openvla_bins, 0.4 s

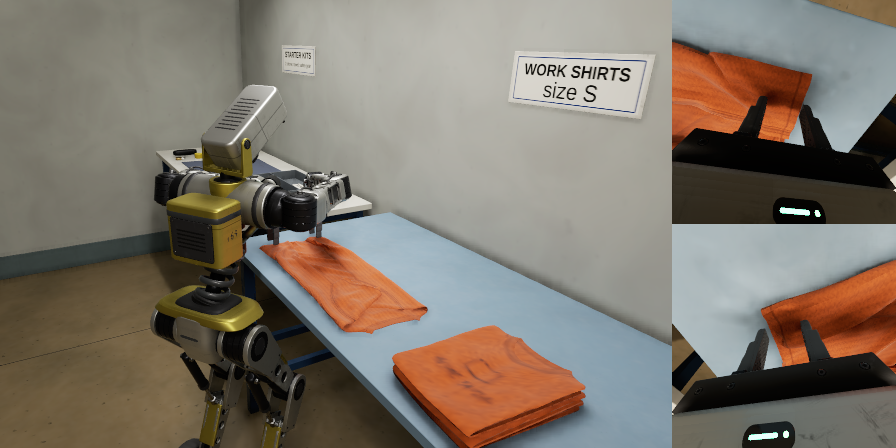R -81 33 1909, 0 95 30, 51 26 -82, 46. L -234 57 1824, 0 95 31, -51 -26 82, 46. Base. Camera 724, 2 -94 -34

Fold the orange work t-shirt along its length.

125 131 131 128 128 128 106 124 133 134 128 128 128 107 128 128 128
